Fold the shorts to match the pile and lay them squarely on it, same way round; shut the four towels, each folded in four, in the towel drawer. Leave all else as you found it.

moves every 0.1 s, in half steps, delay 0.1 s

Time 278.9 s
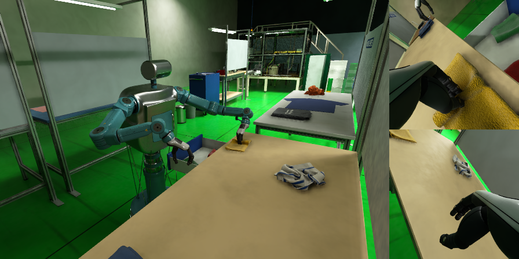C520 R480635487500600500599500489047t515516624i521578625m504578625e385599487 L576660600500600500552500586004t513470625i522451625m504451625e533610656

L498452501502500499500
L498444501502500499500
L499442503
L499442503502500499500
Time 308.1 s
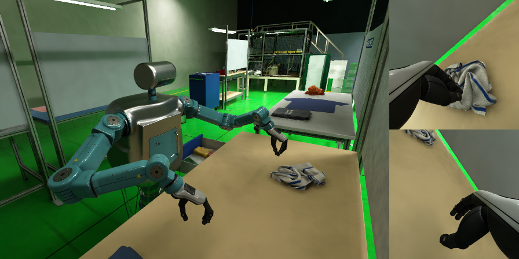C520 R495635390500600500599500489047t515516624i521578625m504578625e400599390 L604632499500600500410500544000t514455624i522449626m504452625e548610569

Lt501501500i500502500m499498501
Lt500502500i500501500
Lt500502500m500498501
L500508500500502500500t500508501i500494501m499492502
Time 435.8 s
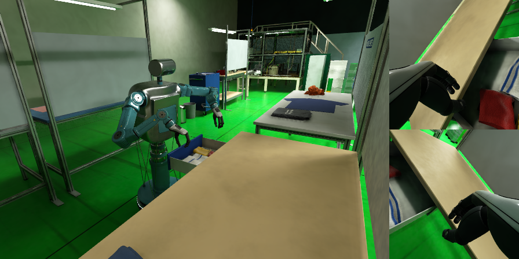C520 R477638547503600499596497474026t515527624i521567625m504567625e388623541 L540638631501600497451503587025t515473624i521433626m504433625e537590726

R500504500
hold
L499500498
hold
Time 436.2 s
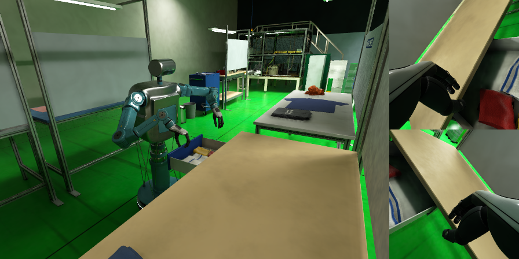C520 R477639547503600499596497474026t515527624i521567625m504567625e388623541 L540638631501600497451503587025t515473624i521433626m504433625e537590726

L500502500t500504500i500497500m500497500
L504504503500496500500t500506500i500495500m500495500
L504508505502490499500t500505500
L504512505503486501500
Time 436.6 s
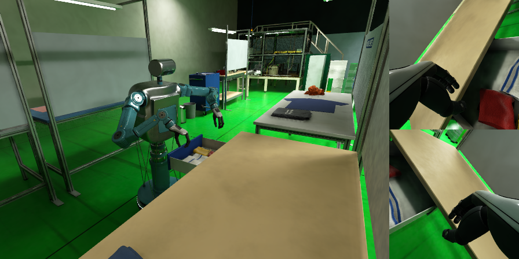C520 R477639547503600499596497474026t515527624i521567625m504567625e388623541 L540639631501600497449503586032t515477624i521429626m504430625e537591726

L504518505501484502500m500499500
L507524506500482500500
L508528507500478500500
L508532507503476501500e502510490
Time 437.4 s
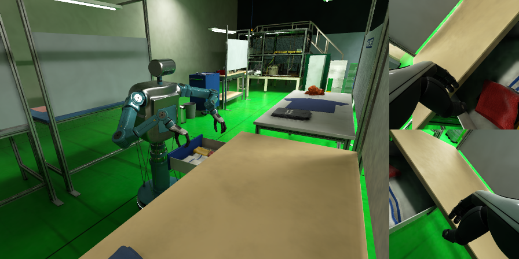C520 R477639547503600499596497474026t515527624i521567625m504567625e388623541 L543651634501600500426501567035t515478624i521428626m504428625e537596723

L509548505502476499500
L507554506502474499500
L509560505500476500500
L511564504500476500500
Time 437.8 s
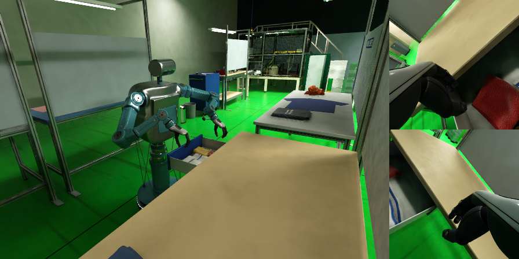C520 R477639547503600499596497474026t515527624i521567625m504567625e388624541 L545662635500600501415500552036t515478624i521428626m504428625e537602720

L511566504500478500500
L508566503500478500500e492530479
L505566502499478498500e492530477
L503562501499484498500
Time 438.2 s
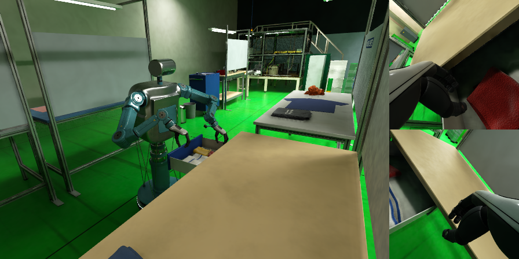C520 R477638547503600499596497474026t515527624i521567625m504567625e388623541 L547676635500600500407499537036t515478624i521428626m504428625e535609716

L503560501500490500500
L503552501500494500500
L500546500500496500500
L501538502500496500500
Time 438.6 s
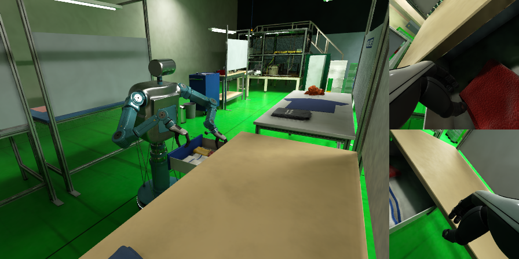C520 R477639547503600499596497474026t515527624i521567625m504567625e388623541 L547688635500600501405500530036t515478624i521428626m504428625e533615712

L500528500
L500514500
hold
hold
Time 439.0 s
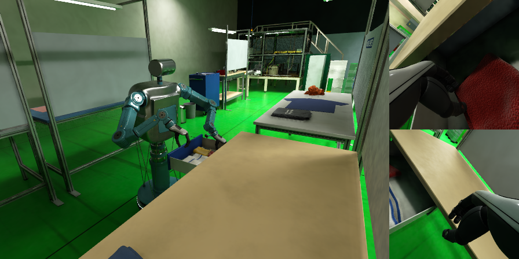C520 R477639547503600499596497474026t515527624i521567625m504567625e388623541 L547693635500600500404500529036t515478624i521428626m504428625e531618711

hold
hold
hold
L502498499
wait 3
L500502500
L500504500
L498508501
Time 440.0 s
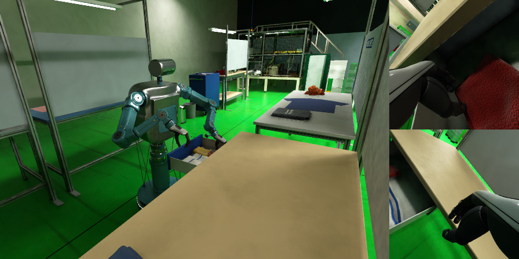C520 R477639547503600499596497474026t515527624i521567625m504567625e388623541 L548693635500600500404500529036t515478624i521428626m504428625e531618711

L498510501
L500512500
L500512500
L500512500
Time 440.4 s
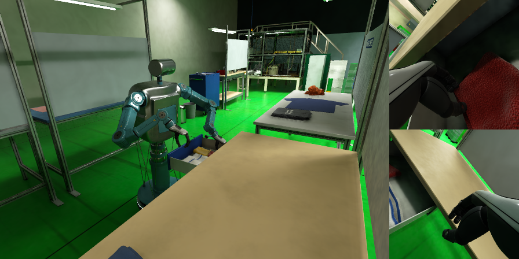C520 R477639547503600499596497474026t515527624i521567625m504567625e388623541 L548694635500600500404500529036t515478624i521428626m504428625e531619711

L500512500
L500512500e502500495
L500512500
L500512500
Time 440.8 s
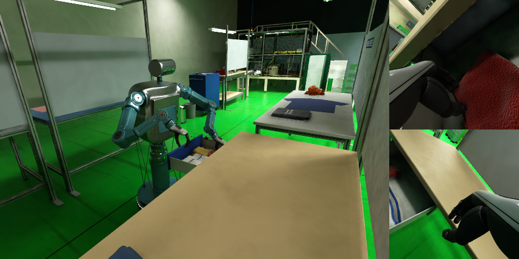C520 R477639547503600499596497474026t515527624i521567625m504567625e388623541 L548697636500600500404500529035t515478624i521428626m504428625e530620710

L499514503
L500498500
hold
Lt501500501
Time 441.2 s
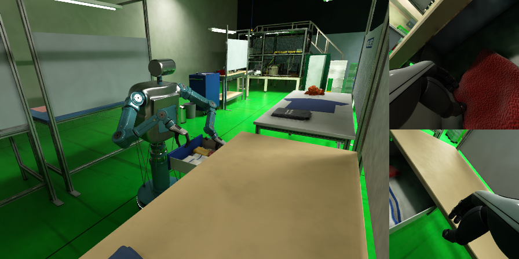C520 R477639547503600499596497474026t515527624i521567625m504567625e388623541 L548698635500600500404500529035t515478624i521428626m504428625e530620710

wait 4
L499504503
hold
L500504500i500499499
L500504500
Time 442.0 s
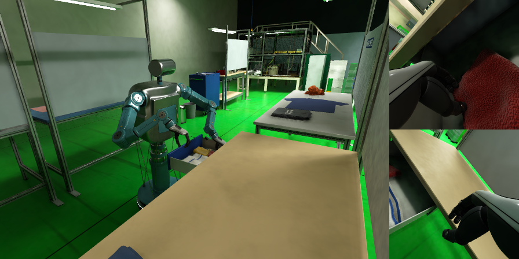C520 R477639547503600499596497474026t515527624i521567625m504567625e388623541 L548698635500600500404500529035t515478625i521428626m504428625e530620710

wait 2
Lt500501499
Li500500501
hold
L500504500i500499501
Lt501493499i500503499m500502499
Lt502479495i500512497m500507498
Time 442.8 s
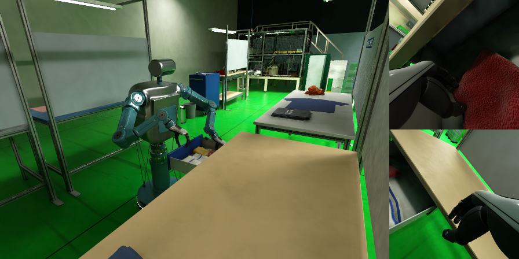C520 R477639547503600499596497474026t515527624i521567625m504567625e388623541 L548698635500600500404500529036t515479624i521428625m504428625e530620710

L501504502t503467489i499520494m500511497
Lt503468487i499521493m500512496
L501504502t503477490i499517494m500510497
Li500517494m500509498
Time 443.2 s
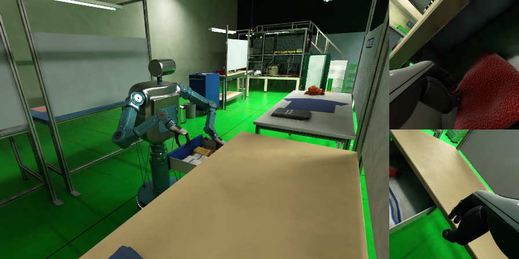C520 R477639547503600499596497474026t515527624i521567625m504567625e388623541 L548698635500600500404500529006t516458619i521438623m504437623e530620710

L498504501t503479490i500519493m501509497
Lt503478490i499520493m501510497
L498506501t503477489m501511497
Lt503476488i499521492m500512496
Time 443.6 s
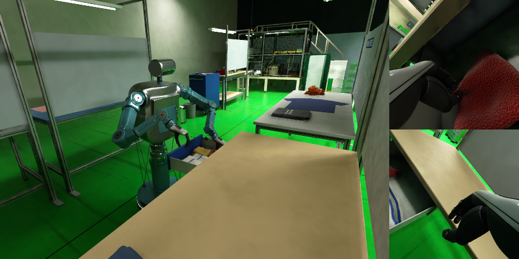C520 R477639547503600499596497474026t515527624i521567625m504567625e388623541 L548698635500600500404500529004t516458620i520439624m505439624e530620710

Lt503475487i500522491m500512495
L499506503i500522491m500512495
hold
L499504503t504474487i500523490m501512495
Lt503473486m501512495
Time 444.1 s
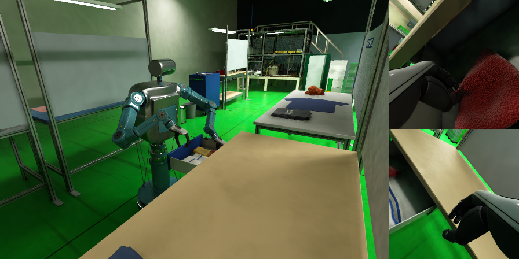C520 R477639547503600499596497474026t515527624i521567625m504567625e388623541 L548698635500600500404500529003t517458621i523440624m504441624e530620710

L498506501
Lt503473486i499523490m500513495
hold
Lm501513494
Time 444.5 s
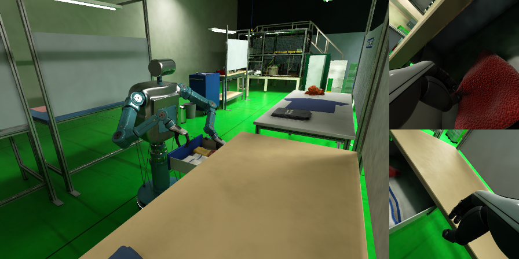C520 R477639547503600499596497474026t515527624i521567625m504567625e388623541 L548698635500600500404500529002t515458621i518440625m504442625e530620710

Lt505472485i502524490
hold
L499504503t505471485
Li500524489m500513494
hold
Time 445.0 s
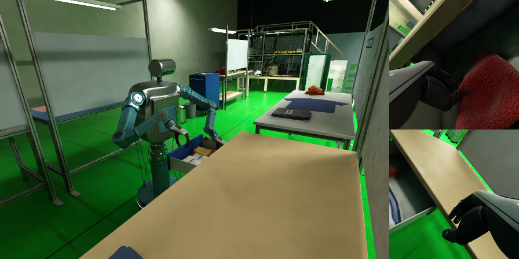C520 R477639547503600499596497474026t515527624i521567625m504567625e388623541 L548698636500600500404500529002t516458622i521440625m504442625e530620710

Lm500514493
Lt504470484i498525488
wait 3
L497506499500500500500
L497504499
L497498499499500498500
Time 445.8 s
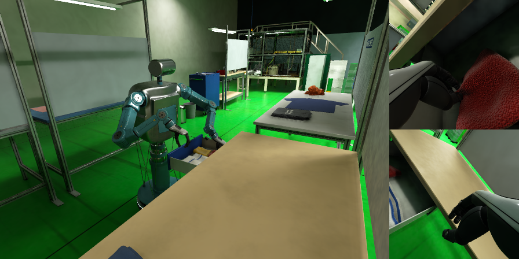C520 R477639547503600499596497474026t515527624i521567625m504567625e388623541 L548698636500600500404500529002t518458622i524441625m503443625e530620710

L497490499498502496500
L496484497498502496500
L498480496497502495500
L497478495497502493500
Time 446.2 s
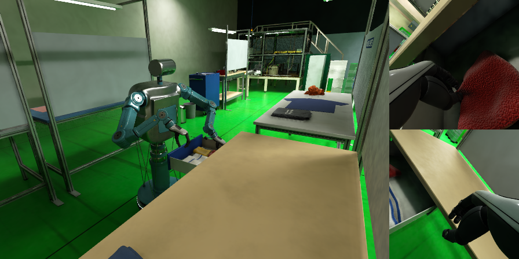C520 R477639547503600499596497474026t515527624i521567625m504567625e388624541 L547696635502600499405502530001t518458622i524440625m503443625e530620711

L497480495497502493500
L497484495498504492500
L498486496498504492500
L498488496497504493500
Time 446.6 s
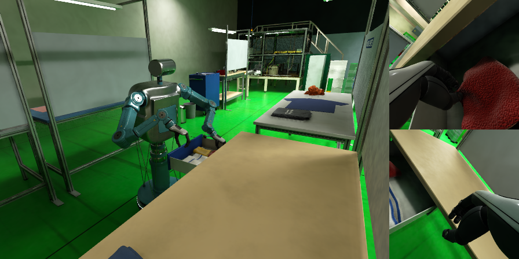C520 R477639547503600499596497474026t515527624i521567625m504567625e388623541 L547692634507600497405508531001t518458622i524440625m503443625e530619711

L498490496497502493500
L501494497499502494500
hold
hold
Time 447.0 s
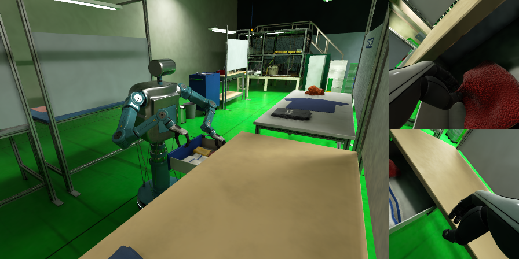C520 R477639547503600499596497474026t515527624i521567625m504567625e388623541 L547690633512599496406513533001t518458622i524440625m503443625e530619712

hold
L499498498499502498500
L498498496
L498500496499502498500
L500500496499502498500
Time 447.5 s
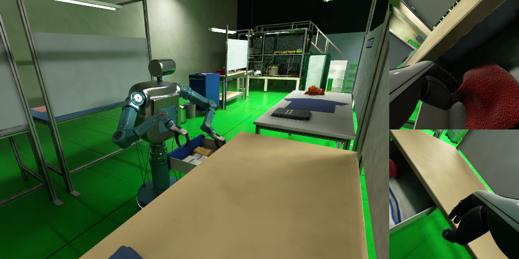C520 R477639547503600499596497474026t515527624i521567625m504567625e388623541 L547689633513599495407514534001t518458622i524440625m503443625e530619712

L500500496498504496500
L500500496498504496500
L500500496498504496500
L501500493498504496500
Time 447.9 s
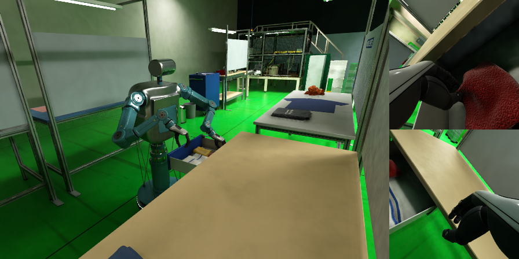C520 R477639547503600499596497474026t515527624i521567625m504567625e388623541 L547689632515599494408516536001t518458622i524440625m503443625e530620711

L501500493498504496500
L501500493498504496500
L502500495498504496500
L502500495498504496500
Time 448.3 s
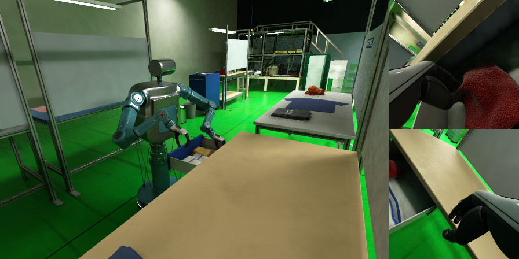C520 R477639547503600499596497474026t515527624i521567625m504567625e388623541 L547689631517598493410519538001t518458622i524440625m503443625e530620711

L501500493497504495500
L501500493497504495500
L501500493498504496500
L504500494499504498500
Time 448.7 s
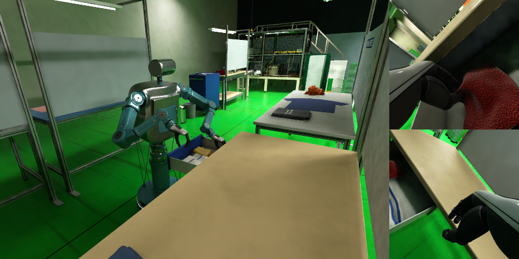C520 R477639547503600499596497474026t515527624i521567625m504567625e388623541 L548689629521597491412523541001t519458622i524440625m503443625e530621711

L503502492499506498500
L503504492499506498500
L504508494497506499500
L504508494497506499500e502498495
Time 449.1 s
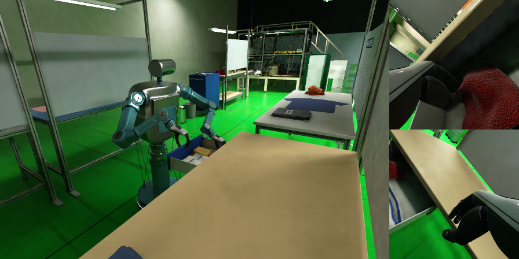C520 R477639547503600499596497474026t515527624i521567625m504567625e388623541 L548690627521597489413524544001t519458622i524440625m503443625e530621710

L502508495499504498500e504498494
L503508492498504496500
L504508494499504498500
L502508495499504498500m502513494
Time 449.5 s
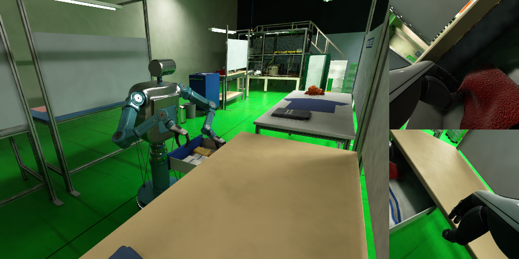C520 R477639547503600499596497474026t515527624i521567625m504567625e388624541 L549691626522597487415525546001t519458622i524440625m503444625e530621709

L500506496t501470483
L501506497499502498500
L502502499500502500500
Li496526488
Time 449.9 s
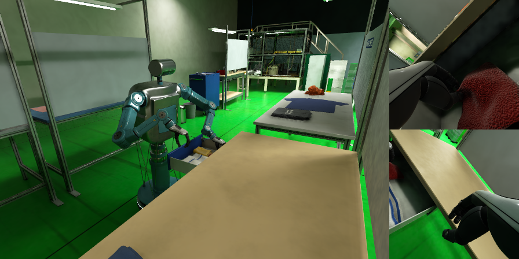C520 R477639547503600499596497474026t515527624i521567625m504567625e388624541 L550693625523596487416527548000t519458622i524440625m504444625e530621709

Lt501469483
Li497526488
hold
hold
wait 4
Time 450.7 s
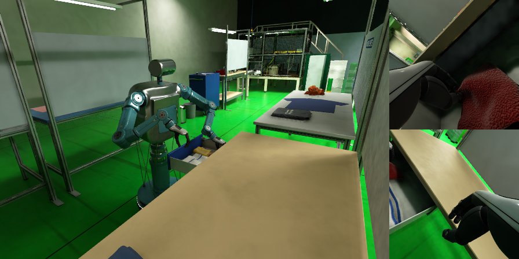C520 R477639547503600499596497474026t515527624i521567625m504567625e388624541 L550693625522597487416526548000t518458622i521440626m504444625e530621709

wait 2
L500504500t502471485i499525489m500512494
L502508499t500486493i500514494m500503497
L502508499t498508500i500497498m500491499
L500504500t498519502i500489500m501485500
Lt497520502i500488500m501486500
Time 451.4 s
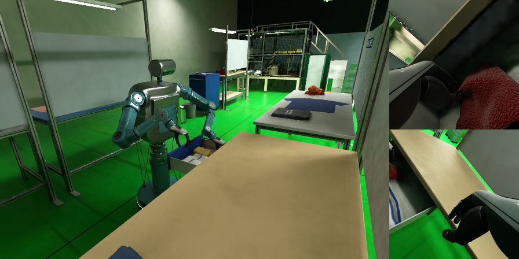C520 R477639547503600499596497474026t515527624i521567625m504567625e388624541 L550694625522597487416526548004t517460622i521439625m503441625e530622709

L500502500t498516501i500490500m501490500
Lt499505500i500497500m500498500
Li500501500
Lt501499500
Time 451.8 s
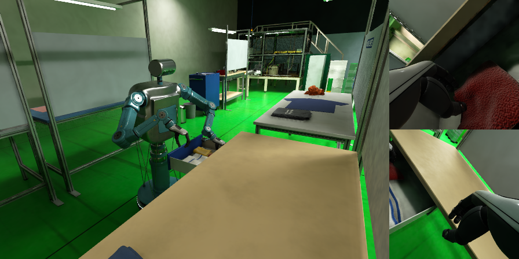C520 R477639547503600499596497474026t515527624i521567625m504567625e388624541 L550694625523597487416526548035t515478624i521428625m504428625e529622708

hold
L498496501
L496490502
L495480503
L493472503
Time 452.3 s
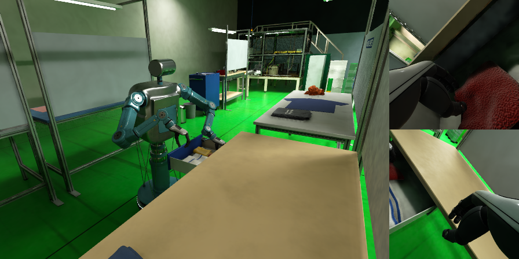C520 R477639547503600499596497474026t515527624i521567625m504567625e388624541 L549693625523597487416526548034t515478624i521429625m504429625e530622709

L491460504
L490448507
L486436509e513472514
L483430510503500501500e516466515
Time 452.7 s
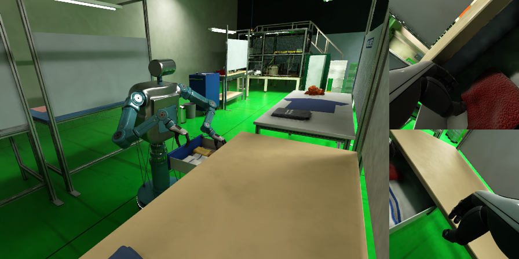C520 R477639547503600499596497474026t515527624i521567625m504567625e388624541 L548685626523596486416526548034t515478624i521429625m504429625e531619712

L478420510504504505500e518460518
L477412511507510510500e517452523
L473410508508516512500e518448520
L470414503508518512500
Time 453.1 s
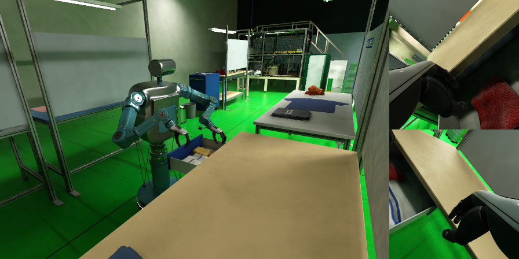C520 R477639547503600499596497474026t515527624i521567625m504567625e388623541 L543669629519598488417522552034t515478624i521429625m504429625e534610716

L471420500508520512500
L477430498510518511500
L486458498506512508500
hold
